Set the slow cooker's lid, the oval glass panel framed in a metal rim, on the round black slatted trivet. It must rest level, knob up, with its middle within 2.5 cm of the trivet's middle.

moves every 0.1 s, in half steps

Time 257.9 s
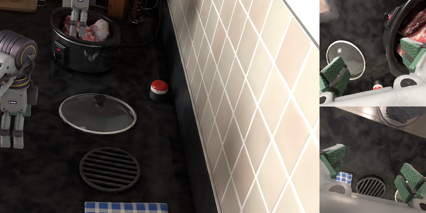C536 R440694464499600500493500600112e391677387 L462687599499600500492500600112e379669639

R497498500 L497496500500500500472
L501500492500502497500
L507504478499504496500e509486495
L517510456499508493500e510474494
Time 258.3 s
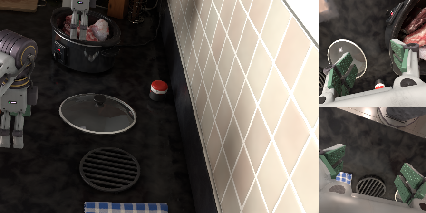C536 R440694464499600500493500600112e391678388 L463688597501600500494500600084e379668639

L527514437498512486500e517482486
L534520417498514483500e527496474
L538526409497514481500
L541528407497516481500
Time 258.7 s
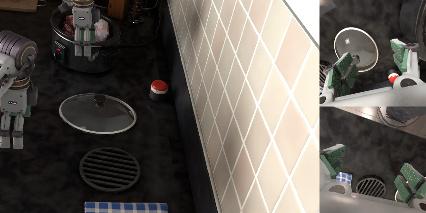C536 R440694464499600500493500600112e391678388 L472694577514599498506501600084e384667634

L541526409499518480500
R497496500 L539532413497516479500
L537536418496516480500
L532540433497516481500
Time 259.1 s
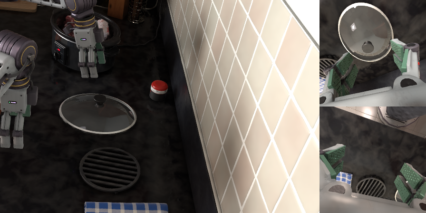C536 R440694464499600500493499600112e391678388 L481702558527596494519501598084e390671626

L526540451497516481500
L516534473498512483500
L506524489498508489500
L500514497498506494500
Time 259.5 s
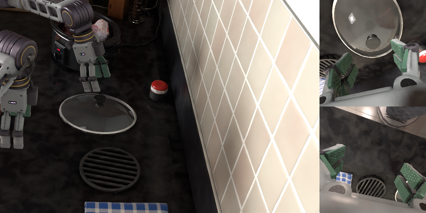C536 R440694464499600500493499600112e391678388 L484709553535593490527500596084e390676624

L498504501
hold
hold
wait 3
L496494501
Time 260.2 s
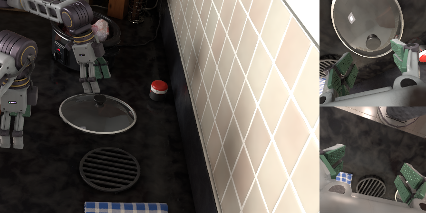C536 R440694464499600500493499600112e391678388 L484710553536593490527500596084e390677624

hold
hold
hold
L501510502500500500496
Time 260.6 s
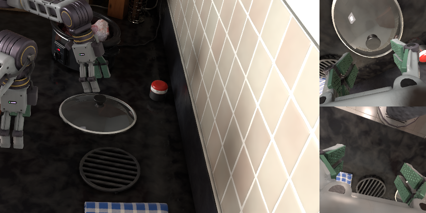C536 R440694464499600500493499600112e391678388 L484709553536593490527500596084e390676624

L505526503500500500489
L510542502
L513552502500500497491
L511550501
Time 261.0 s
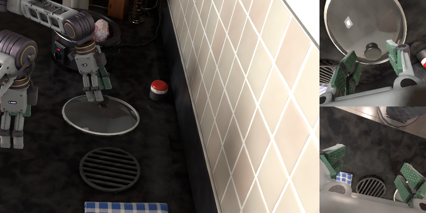C536 R440694464499600500493499600112e391678388 L487718553536593490527500596066e390680623

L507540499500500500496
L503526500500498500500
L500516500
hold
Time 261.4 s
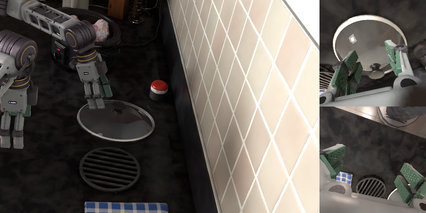C536 R440694464499600500493499600112e391678388 L488726553536593490527500596062e390683622

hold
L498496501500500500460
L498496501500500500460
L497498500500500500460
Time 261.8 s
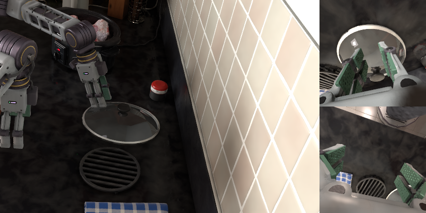C536 R440694464499600500493499600112e391678388 L488726553536593490527500596026e390683622

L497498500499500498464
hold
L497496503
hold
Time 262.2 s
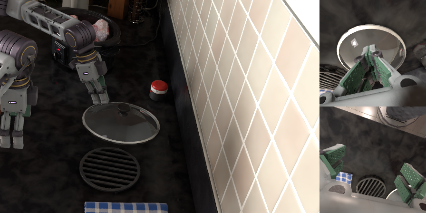C536 R440694464499600500493499600112e391678388 L488726553537592490527500596000e389683622

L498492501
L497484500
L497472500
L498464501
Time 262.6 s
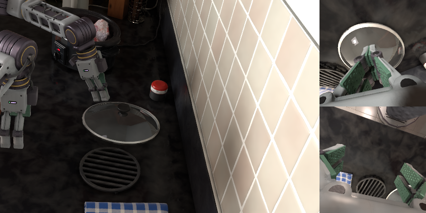C536 R440694464499600500493499600112e391678388 L488722553537592490527500596000e390682622

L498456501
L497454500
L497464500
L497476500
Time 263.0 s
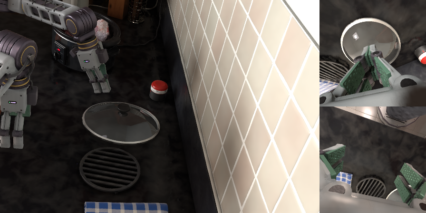C536 R440694464499600500493499600112e391678388 L488715553537592490527500596000e391679622

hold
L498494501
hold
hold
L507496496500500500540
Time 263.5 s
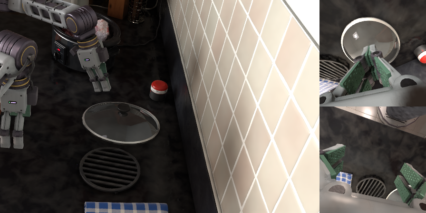C536 R440694464499600500493499600112e391678388 L488713553537593490527500596000e391679622

L522494489500500500540
L541490477500502500540
L556488470500502500540
L555488471502500499540
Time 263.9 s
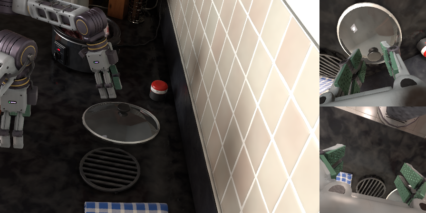C536 R440694464499600500493500600112e391678388 L498712549536593489528500596054e397677613

L546490476502500499531
L532490485
L518494493
L506494498
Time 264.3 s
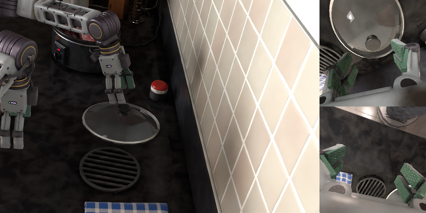C536 R440694464499600500493499600112e391678388 L506711545536593490528500596085e401674604

hold
hold
L497498503
L497500503500500500496
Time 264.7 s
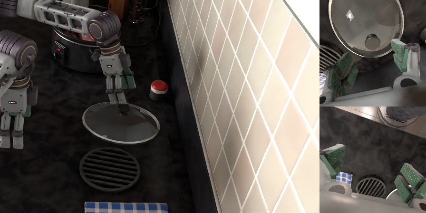C536 R440694464499600500493499600112e391678388 L506711545536593490528500596084e401674604

L500508503
L503520503500500500490e502502490
L505538503e502508487
L505548503500498500491
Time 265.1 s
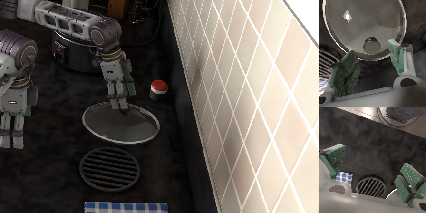C536 R440694464499600500493499600112e391677388 L507718545536593490527500596070e401675603

L504546502
L504536502499500498497
L503522500
L500512503500500500500
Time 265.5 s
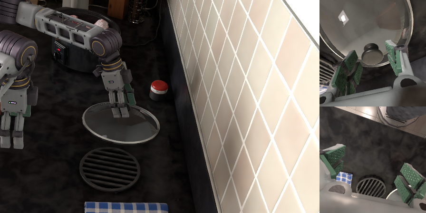C536 R440694464499600500493499600112e391677387 L509726545536593490527500596063e401679602

L498504501
hold
hold
L496496501500500500460
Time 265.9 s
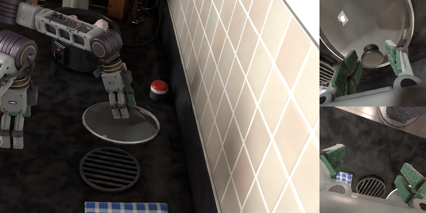C536 R440694464499600500493499600112e391677387 L509726545536593490527500596063e401679601

L496496501500500500460
L498496501500500500460
L498496501500500500460
L498496501499500498490
